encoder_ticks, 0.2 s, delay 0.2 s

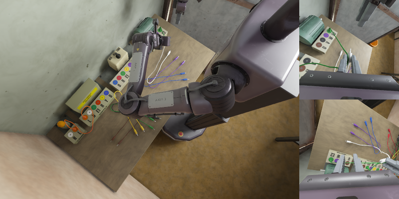R joints 94 54 -108 106 -71 13 115, 425 -204 1091, -14 21 -97, -43 87 25, 24. L joints 57 37 -75 106 -54 -2 -99, 407 -52 1085, -5 -68 -73, -89 -30 34, 12. Torso joints 929. Base. Camera 173 486 1939, 11 -23 -97, -81 -59 5
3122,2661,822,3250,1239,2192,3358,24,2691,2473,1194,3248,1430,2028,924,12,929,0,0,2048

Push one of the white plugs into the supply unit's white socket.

3126,2668,827,3282,1236,2179,3382,24,2677,2562,1268,3330,1423,2115,1023,0,929,1,-1,2046
